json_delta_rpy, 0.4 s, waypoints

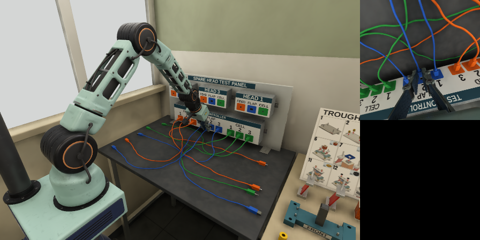R 709 -7 79, 58 0 -82, 1 100 1, 13. Base. Camera -134 -508 570, 71 57 -41, 62 -79 -3

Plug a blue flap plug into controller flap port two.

{"arm": {"position": {"x": 17.9, "y": -1.0, "z": -1.0}, "rotation": {"roll": 0.2, "pitch": 0.5, "yaw": 0.0}, "grip": 0.00}}
